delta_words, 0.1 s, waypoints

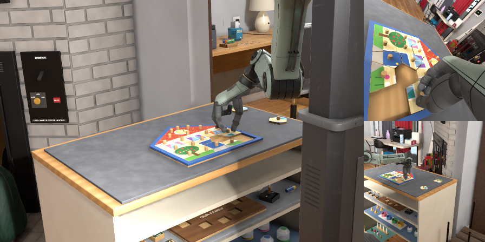R 139 571 1656, 0 100 0, -100 0 6, 13, tips 20 39 149, 31 72 150, 8 71 150, -13 49 76. Base. Camera 615, -1 31 95, 100 5 0

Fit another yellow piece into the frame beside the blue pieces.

R up 1 open 3t499500500i500502500m500502500r500500504 B500500500
